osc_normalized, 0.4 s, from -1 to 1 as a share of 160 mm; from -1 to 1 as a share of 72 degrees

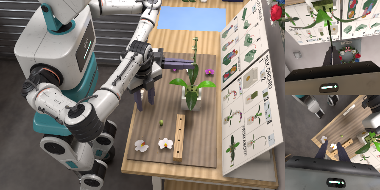R 385 -138 210, 1 0 -100, 74 68 1, 40. L 542 58 238, 100 1 0, -1 100 -1, 4. Base. Camera 549 -896 1149, -15 64 -75, 99 16 -6

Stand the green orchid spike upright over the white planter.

[-0.110, -0.116, 0.042, -0.001, 0.002, 0.032, 0.37, -0.004, -0.021, -0.122, 0.000, 0.000, 0.000, 1.00, 0.000, 0.000, 0.000]
